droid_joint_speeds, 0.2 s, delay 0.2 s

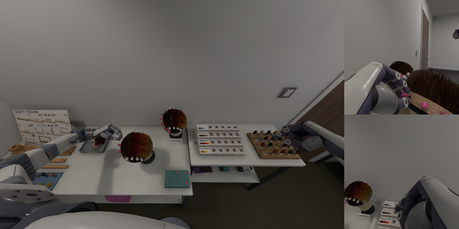R joints 76 102 -80 131 105 -23 24, 439 -283 522, 18 62 -76, 96 5 27, 0, tips 21 44 81, 18 48 125, 6 44 75, -10 40 66, -22 39 59. L joints 18 63 -43 54 -9 84 96, 443 416 287, -2 -86 -51, -71 37 -59, 2, tips 14 -36 124, 24 -54 125, 5 -52 125, -10 -43 56, -22 -42 51. Torso joints 892. Base. Head 13 44. Camera 129 20 858, 70 17 -70, 23 -97 0

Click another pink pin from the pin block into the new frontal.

[0.00, 0.00, 0.00, 0.00, 0.00, 0.00, 0.00, 1.00, 0.000, 0.000, 0.000, 0.000, 0.000, 0.000, 0.000, 0.000, 0.000, 0.000, 0.000, 0.000, 0.000, 0.000, 0.000, 0.00, 0.00, 0.00, 0.00, 0.00, 0.00, 0.00, 1.00, 0.000, 0.000, 0.000, 0.000, 0.000, 0.000, 0.000, 0.000, 0.000, 0.000, 0.000, 0.000, 0.000, 0.000, 0.000, 0.000, 0.000, 0.000, 0.00, 0.00, 0.00]
